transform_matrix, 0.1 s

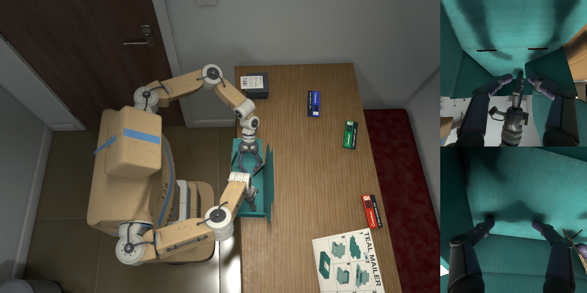R 457 -18 19, 23 3 -97, -10 99 1, 67, tips 0 -42 146, 0 42 146. L 437 107 46, -3 -74 -67, 100 -4 0, 25, tips 0 32 143, 0 -9 146. Base. Camera 337 -390 1501, -2 39 -92, 100 -1 -3
right matrix: -0.968 -0.103 0.230 0.457 -0.098 0.995 0.033 -0.018 -0.232 0.010 -0.973 0.019; gripper: 0.067; thumb: 0.000 -0.042 0.146; index: 0.000 0.042 0.146
left matrix: 0.025 0.999 -0.030 0.437 0.674 -0.039 -0.738 0.107 -0.738 -0.001 -0.675 0.046; gripper: 0.025; thumb: 0.000 0.032 0.143; index: 0.000 -0.009 0.146
base: 0.000 0.000 0.000

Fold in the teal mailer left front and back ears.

right matrix: -0.969 -0.101 0.227 0.456 -0.098 0.995 0.025 -0.019 -0.228 0.002 -0.974 0.008; gripper: 0.089; thumb: 0.000 -0.048 0.146; index: 0.000 0.057 0.147
left matrix: 0.028 0.999 -0.027 0.437 0.686 -0.039 -0.726 0.095 -0.727 0.002 -0.687 0.045; gripper: 0.032; thumb: 0.000 0.035 0.143
